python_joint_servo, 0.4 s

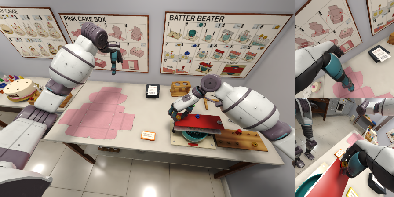R joints 47 47 -47 113 90 -81 -52, 499 -125 194, 0 -2 -100, -23 97 -1, 20, tips 21 37 153, 34 77 154, 9 78 154. L joints 53 39 -26 103 39 -92 28, 743 286 348, 0 0 -100, -100 0 0, 119, tips 21 13 152, 30 -130 154, 6 -130 154. Torso joints 568. Base. Camera 107 9 748, 68 8 -73, 12 -99 0
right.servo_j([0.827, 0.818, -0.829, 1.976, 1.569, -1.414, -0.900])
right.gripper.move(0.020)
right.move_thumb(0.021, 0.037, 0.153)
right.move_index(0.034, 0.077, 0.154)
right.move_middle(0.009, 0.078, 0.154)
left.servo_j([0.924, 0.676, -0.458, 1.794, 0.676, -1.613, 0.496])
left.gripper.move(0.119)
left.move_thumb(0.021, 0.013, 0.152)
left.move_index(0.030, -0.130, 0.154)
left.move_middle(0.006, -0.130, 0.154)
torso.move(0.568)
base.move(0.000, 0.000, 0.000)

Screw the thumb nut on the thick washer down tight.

right.servo_j([0.671, 0.910, -0.757, 2.198, 1.098, -1.172, -0.064])
right.gripper.move(0.005)
right.move_thumb(0.023, 0.054, 0.148)
right.move_index(0.033, 0.071, 0.152)
right.move_middle(0.008, 0.070, 0.151)
left.servo_j([0.925, 0.675, -0.459, 1.793, 0.675, -1.613, 0.495])
